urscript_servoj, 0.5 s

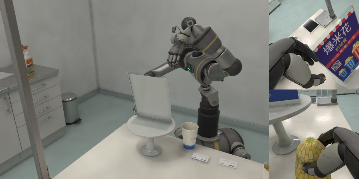R joints 77 17 -75 90 -112 39 -129, 586 174 119, -35 62 -70, 87 49 0, 30, tips 13 19 104, 18 60 105, 3 63 105, -11 61 103, -23 60 92. L joints 1 111 63 92 96 -109 57, 482 424 542, -3 -23 -97, -79 -59 16, 28, tips 13 -19 104, 17 -60 105, 4 -60 105, -10 -60 102, -23 -62 92. Torso joints 204. Camera 919 1627 930, -18 -91 -38, -98 20 -4
servoj([1.3515, 0.2951, -1.3033, 1.5679, -1.9594, 0.6888, -2.2482]) # right
rq_move(160) # right
set_thumb([0.013, 0.019, 0.104]) # right
set_index([0.018, 0.060, 0.105]) # right
set_middle([0.003, 0.063, 0.105]) # right
set_ring([-0.011, 0.061, 0.103]) # right
set_little([-0.023, 0.060, 0.092]) # right
servoj([0.0203, 1.9396, 1.0989, 1.5989, 1.6799, -1.9111, 0.9867]) # left
rq_move(166) # left
set_thumb([0.013, -0.019, 0.104]) # left
set_index([0.017, -0.060, 0.105]) # left
set_middle([0.004, -0.060, 0.105]) # left
set_ring([-0.010, -0.060, 0.102]) # left
set_little([-0.023, -0.062, 0.092]) # left
set_torso([0.204])

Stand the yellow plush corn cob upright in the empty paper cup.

servoj([1.3956, 0.2841, -1.2776, 1.7924, -2.1327, 0.8331, -1.9528]) # right
rq_move(196) # right
set_thumb([0.012, 0.020, 0.104]) # right
set_index([0.018, 0.058, 0.105]) # right
set_middle([0.003, 0.061, 0.104]) # right
set_ring([-0.011, 0.055, 0.103]) # right
set_little([-0.023, 0.058, 0.092]) # right
set_index([0.018, -0.060, 0.105]) # left
set_ring([-0.010, -0.059, 0.102]) # left
set_little([-0.023, -0.062, 0.091]) # left
